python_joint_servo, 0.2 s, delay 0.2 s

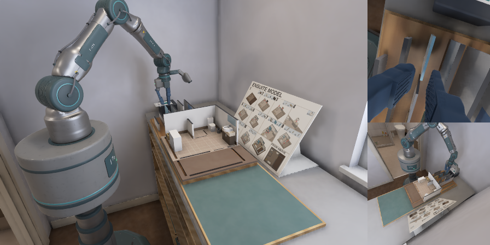R joints -50 43 94 -1 43 128, 420 451 133, 1 -1 -100, 98 22 1, 20. Torso joints 233. Base. Camera 432 -831 562, 5 91 -41, 99 -9 -7
arm.servo_j([-0.866, 0.751, 1.634, -0.024, 0.751, 2.238])
arm.gripper.move(0.020)
torso.move(0.233)
base.move(0.000, 0.000, 0.000)

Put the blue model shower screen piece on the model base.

arm.servo_j([-0.889, 0.787, 1.594, -0.007, 0.757, 2.248])
